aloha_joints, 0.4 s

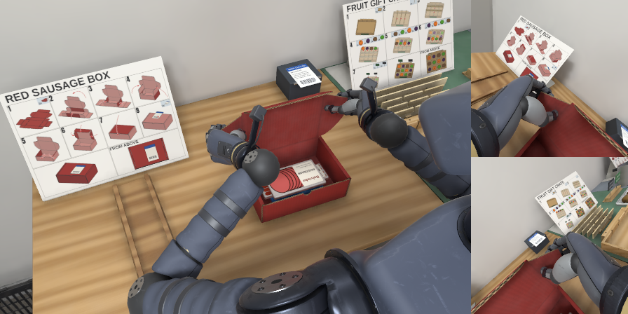R joints 25 26 -34 124 -13 -83 119, 587 -159 191, 75 43 -50, 50 -86 0, 26, tips 15 26 124, 21 67 125, 4 67 125, -13 70 122, -28 70 109. L joints 38 32 -52 122 -8 -87 134, 592 123 191, 73 -46 -50, -53 -85 0, 26, tips 15 -26 125, 21 -67 125, 4 -67 125, -13 -69 122, -28 -70 109. Torso joints 701. Base. Camera -54 317 832, 65 -20 -74, -34 -94 -4
[0.672, 0.565, -0.900, 2.122, -0.144, -1.519, 2.332, 0.27, 0.015, -0.026, 0.125, 0.021, -0.067, 0.125, 0.004, -0.067, 0.125, -0.013, -0.069, 0.122, -0.028, -0.070, 0.109, 0.429, 0.453, -0.589, 2.165, -0.229, -1.457, 2.079, 0.27, 0.015, 0.026, 0.124, 0.021, 0.067, 0.125, 0.004, 0.067, 0.125, -0.013, 0.070, 0.122, -0.028, 0.070, 0.109, 0.701, 0.000, 0.000, 0.000]

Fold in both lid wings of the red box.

[0.659, 0.524, -0.936, 2.172, -0.217, -1.640, 2.357, 0.27, 0.016, -0.026, 0.124, 0.021, -0.067, 0.126, 0.004, -0.067, 0.125, -0.013, -0.067, 0.121, -0.026, -0.067, 0.109, 0.408, 0.411, -0.630, 2.216, -0.326, -1.553, 2.099, 0.27, 0.015, 0.026, 0.125, 0.021, 0.067, 0.125, 0.004, 0.067, 0.125, -0.013, 0.067, 0.121, -0.027, 0.067, 0.109, 0.701, 0.000, 0.000, 0.000]
